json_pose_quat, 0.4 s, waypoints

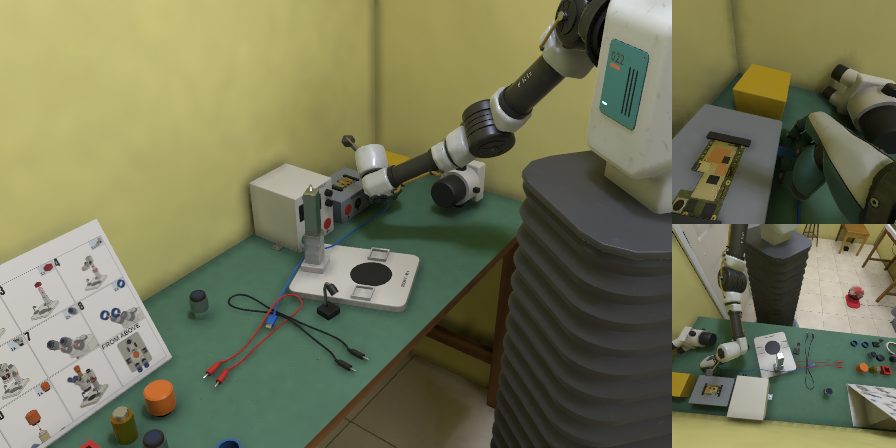R 230 -712 744, 20 -35 -91, -87 -49 0, 3, tips 12 35 106, 18 60 110, 6 45 63, -10 43 56, -22 42 51. Base. Camera 638 765 1570, -17 -84 -51, -98 22 -4
{"arm": {"position": [0.230, -0.712, 0.744], "rotation": [0.105, 0.844, -0.495, 0.179], "gripper": 0.003, "thumb": [0.012, 0.035, 0.106], "index": [0.018, 0.060, 0.110], "middle": [0.006, 0.045, 0.063], "ring": [-0.010, 0.043, 0.056], "little": [-0.022, 0.042, 0.051]}, "base": [0.000, 0.000, 0.000]}

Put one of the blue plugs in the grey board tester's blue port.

{"arm": {"position": [0.237, -0.720, 0.748], "rotation": [0.111, 0.843, -0.494, 0.181], "gripper": 0.000, "thumb": [0.021, 0.059, 0.087], "index": [0.026, 0.027, 0.081], "middle": [0.006, 0.044, 0.063], "little": [-0.021, 0.041, 0.052]}}
